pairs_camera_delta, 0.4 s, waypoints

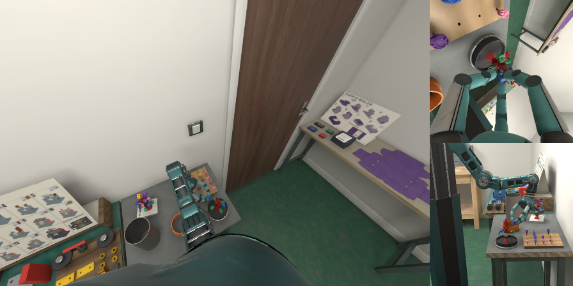R -47 283 774, 76 58 31, 61 -44 -67, 16, tips 0 -20 152, 13 7 153, -13 8 153. Base. Head 20 47. Camera 880, 0 -68 -73

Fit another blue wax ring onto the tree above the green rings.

position x=+8 y=+8 z=-3 rotation rx=+0.9 ry=+3.7 rz=+0.5 grip=-15 thumb thumb_x=+0 thumb_y=-1 thumb_z=+0 index index_x=-3 index_y=-2 index_z=-2 middle middle_x=+3 middle_y=-3 middle_z=-2 | base forward=+0 left=+0 turn_left=+0.0 | head pan=+0.1 tilt=+0.1
